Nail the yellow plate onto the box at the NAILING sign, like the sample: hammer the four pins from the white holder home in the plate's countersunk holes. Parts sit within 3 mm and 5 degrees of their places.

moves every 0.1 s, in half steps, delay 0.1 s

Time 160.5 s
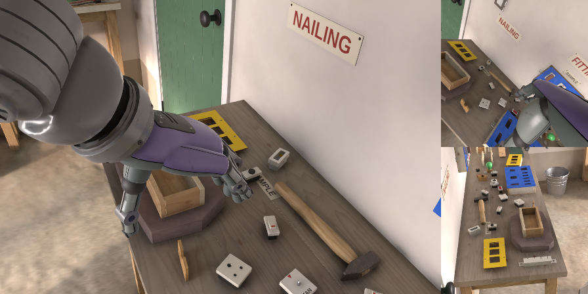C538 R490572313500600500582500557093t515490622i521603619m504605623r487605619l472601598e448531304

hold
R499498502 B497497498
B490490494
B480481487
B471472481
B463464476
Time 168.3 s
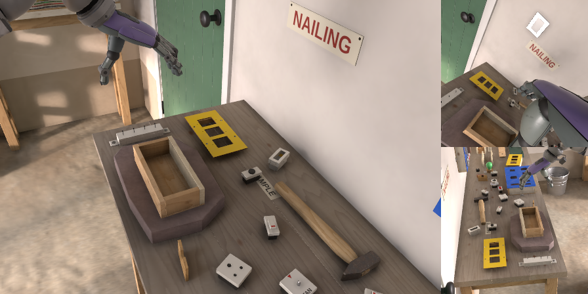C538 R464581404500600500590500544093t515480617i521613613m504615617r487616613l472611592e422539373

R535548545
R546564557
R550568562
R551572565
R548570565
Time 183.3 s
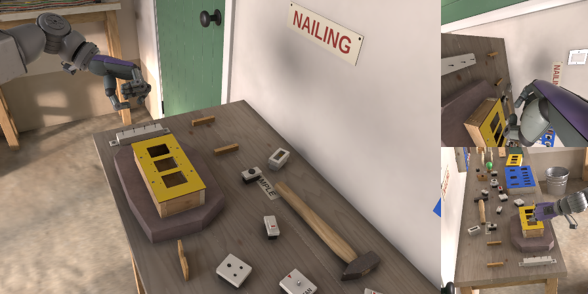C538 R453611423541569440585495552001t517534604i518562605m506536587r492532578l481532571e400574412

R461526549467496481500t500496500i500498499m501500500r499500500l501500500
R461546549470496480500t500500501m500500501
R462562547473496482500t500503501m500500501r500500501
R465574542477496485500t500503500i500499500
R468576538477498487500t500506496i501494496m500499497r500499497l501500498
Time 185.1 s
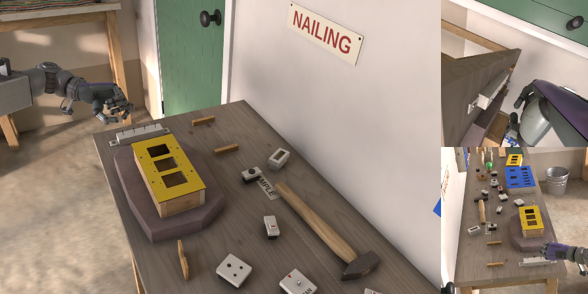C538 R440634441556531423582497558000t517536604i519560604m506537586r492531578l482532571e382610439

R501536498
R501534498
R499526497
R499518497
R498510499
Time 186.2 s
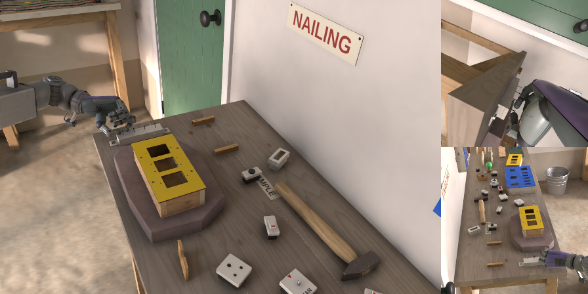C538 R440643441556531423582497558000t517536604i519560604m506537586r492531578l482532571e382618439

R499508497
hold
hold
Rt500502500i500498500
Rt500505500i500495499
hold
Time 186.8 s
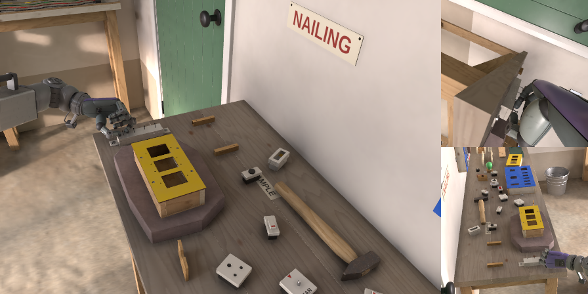C538 R440644441556531423582497558000t517536604i519560604m506537586r492531578l482532571e382620439

Ri501495499
Ri501496499
Rt500501500
Rt500502500
hold
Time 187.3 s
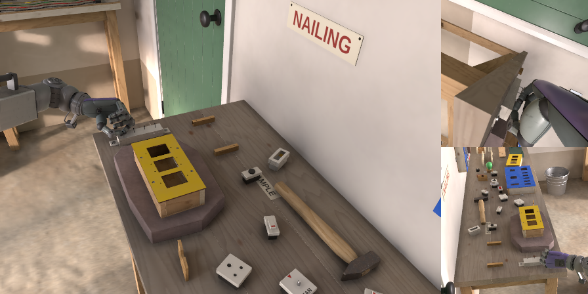C538 R440645441556531423582497558000t517541604i520553603m506537586r492531578l482532571e382620439

Rt500498499
Rt500500498i500497498m500499499r500500498l501500499
Rt500501498i500496498m500498496r500499496l501499497
Ri500498498l502499496
Ri500498499m500498496r500499496l502499496
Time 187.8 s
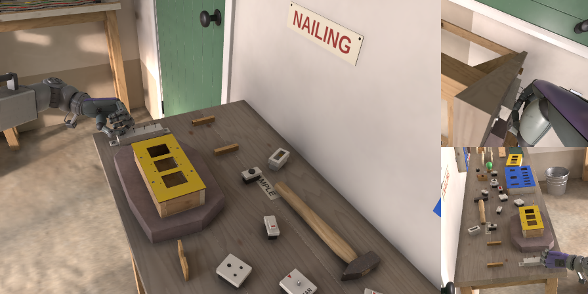C538 R440645441556531423582497558000t517541603i520551602m506536585r492531577l482532570e382620439

Rm500498496r500499496l501500497
Rm500498496r500499496l501500497
Ri501497498m500499496r500499496
Rt501502499m500500497r500499496l501500498
Rm500500497l501500498
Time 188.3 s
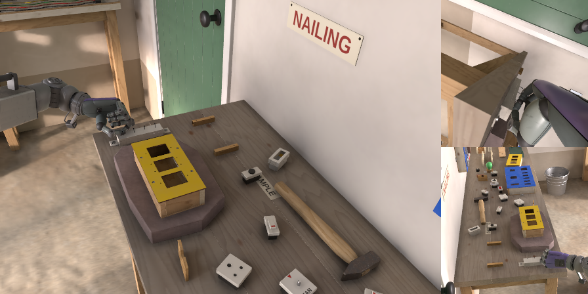C538 R440645441556531423582497558000t517541603i520551602m507533579r492530572l483531564e382620439

Rm500500497r500500497
Rt500502499m500500497r500500497l501501498
hold
Rl501500500
Rm500500501
Rl500500502
R499496497m500500502r499500500
R499486497e502486501
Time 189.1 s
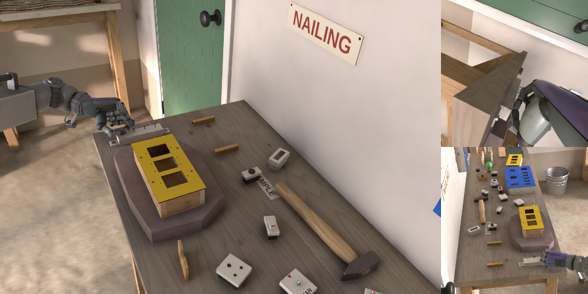C538 R440644441556531423582497558000t518542602i521552602m507533575r492529568l483531561e382620439

R499476497e500478500
R498476499t500503499i500496497
Ri500496497m500500499r500500498l501500500
hold
hold
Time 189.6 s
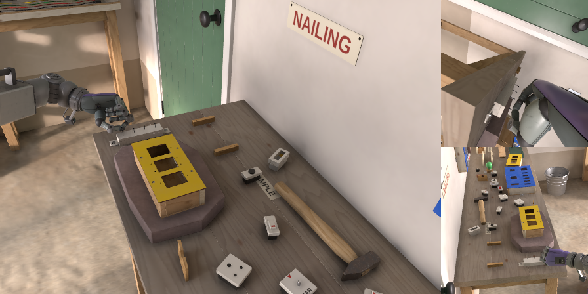C538 R440641441556531423582497558000t518542602i520551602m507533576r492529569l482531561e382616439

Rr500500499l501500501
hold
Rm500500501
Rm500500502r500501501l501501502
Rm500500503
Rr499500501l501501503
Rm500501502
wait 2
Rm499499502
Rm499503506
hold
Rm500503506
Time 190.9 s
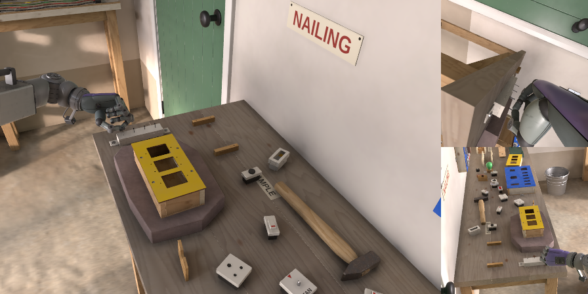C538 R440641441556531423582497558000t518542602i520551602m506535582r491530571l483531563e382616439

Rm500503506
Rm500503506
Rm499504506
Rm499504506
Rm499504506
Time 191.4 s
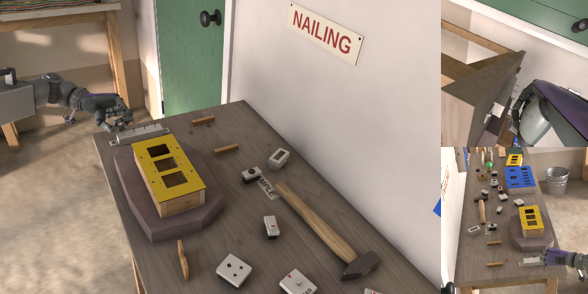C538 R440641441556531423582497558000t518542602i520551602m506539591r491530571l483531563e382616439

hold
hold
R501486498m500506506
R501470498m500506506
R499444497m500506506
R499424497m500506506
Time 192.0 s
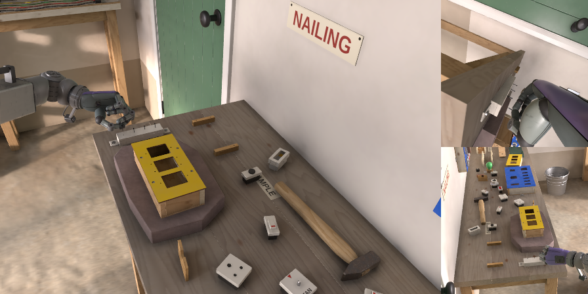C538 R440639441556531423582497558000t518542602i520551602m505545598r491530571l483531563e382614439

R499408497m500506506
R503408495m500505505
R512410486498498499500
R522418474498494499500
R540442454497490498500
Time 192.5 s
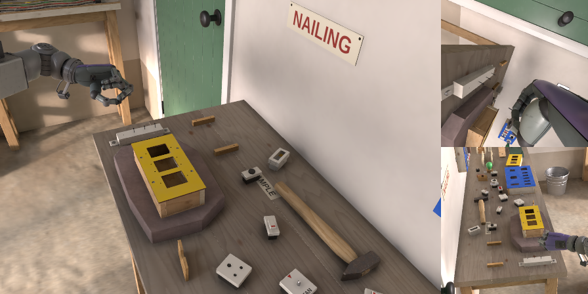C538 R441618440556531423581497558000t518542602i520551602m505552606r491530571l483531563e382596438

R555470438494488498500
R563490429494486498500
R564496427495486497500
R563500426495486497500
R564500427494484498500
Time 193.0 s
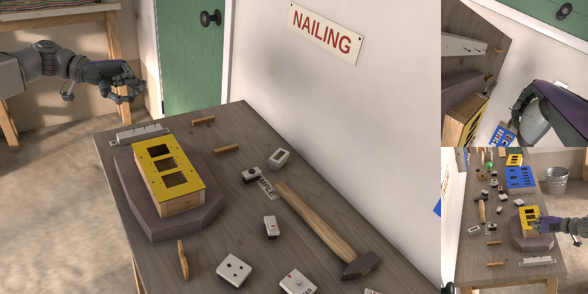C538 R454610426564527428575499566000t518542602i520551602m505553606r491530571l483531563e391591420

R563500429494484498500
R563500429497484498500
R562500428497486498500
R563500426494486498500
R564500427494486498500
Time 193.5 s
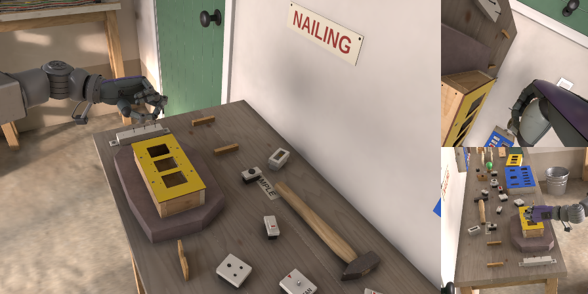C538 R470611409573523436566501575000t518542602i520551602m505553606r491530571l483531563e402592399

R564500427495484497500
R561498430497484498500
R556498434497486498500
R542498451497490498500
R529500467498494499500
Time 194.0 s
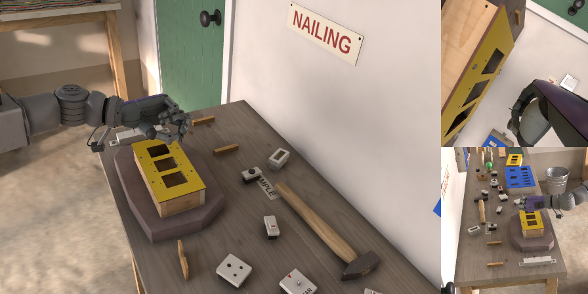C538 R486611392581519444556504583000t518542602i520551602m505553606r491530571l483531563e413593379

R514498483
hold
hold
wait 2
Rm500496500
hold
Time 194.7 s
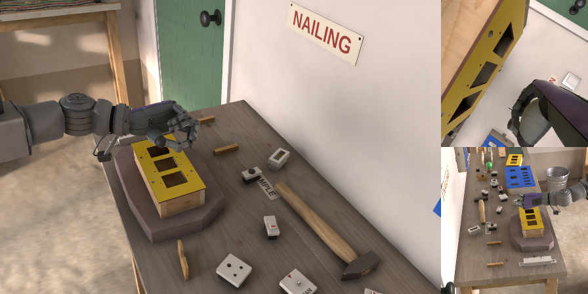C538 R490611388582518446554504584000t518542602i520551602m505553606r491530571l483531563e416593375

Rm500496500
Rm500496500
Rm500496500
Rm500496500
hold
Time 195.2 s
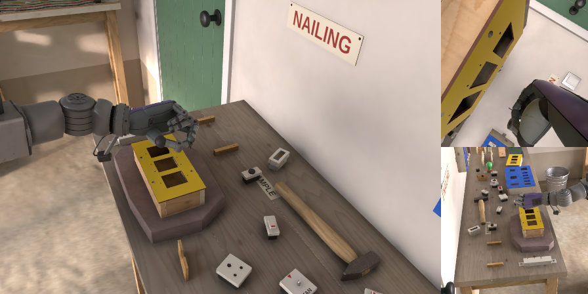C538 R490611388582518446554504584000t518542602i520551602m505547607r491530571l483531563e416593375

hold
hold
Rm500496500l501498500
hold
Rm500496500l501498501
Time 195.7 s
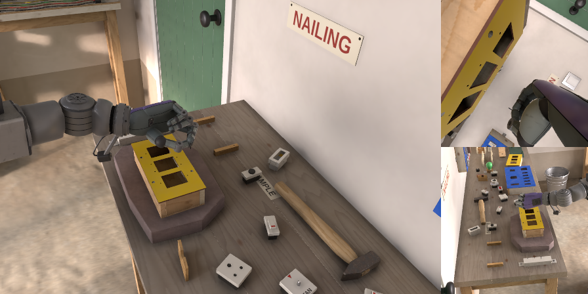C538 R490611388582518446554504584000t518542603i520551602m505544607r491529571l482530563e416593375

Rm500496500l501499502
Rm501496499
Rm500497500l501500503
hold
hold
hold
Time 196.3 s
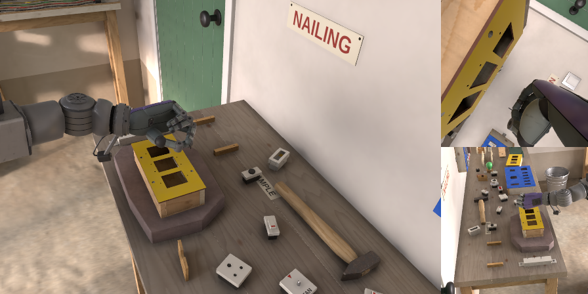C538 R490611388582518446554504584000t518542603i520551602m505539608r491529571l482528565e416593375

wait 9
Rm500502503
hold
Rm500502503
Rm500502503
Rm500503503
Rm500504503
hold
hold
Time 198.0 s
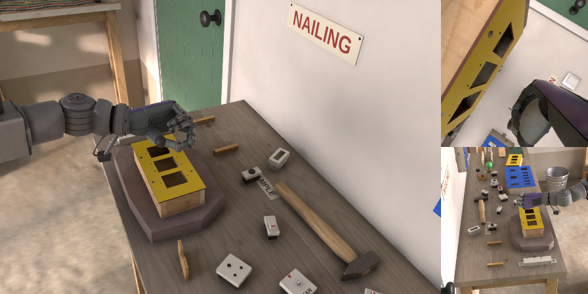C538 R490611388582518446554504584000t518542603i520551602m505542613r491529571l482528565e416593375

hold
hold
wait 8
Rm500497496
Rm500495495
Rm501495495
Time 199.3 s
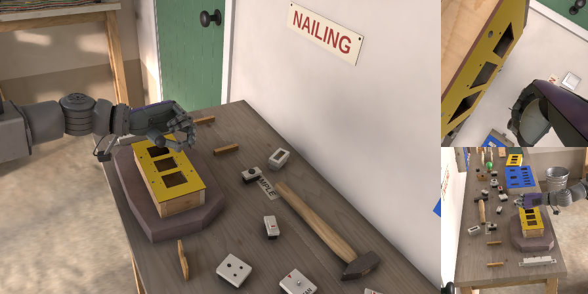C538 R490611388582518446554504584000t518542603i520551602m505541611r491529571l482528565e416593375

Rm501497497
Rm500500501
Rm499503503
hold
hold
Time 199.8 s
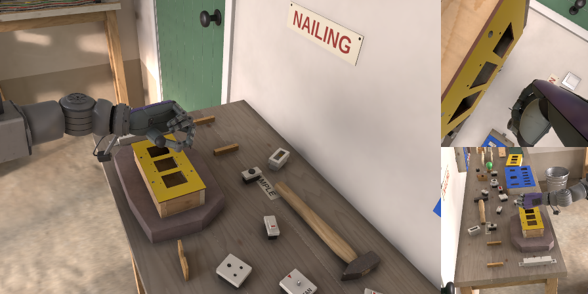C538 R490611388582518446554504584000t518542603i520551602m505539609r491529571l482528565e416593375

Rm500501502
Rm500501503
Rm500502503
hold
Rm500501500
